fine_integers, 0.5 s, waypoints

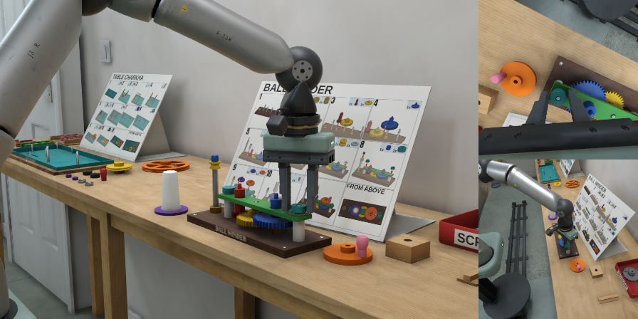R 564 -115 77, 0 0 -100, -50 86 0, 32. Base. Camera -97 -842 328, 59 79 -17, 80 -60 -1
56400,-11464,7745,-8196,30294,-58,3248,0,0,0

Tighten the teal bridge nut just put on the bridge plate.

56419,-11489,7789,-23611,20648,-43,3248,-3,-33,-1
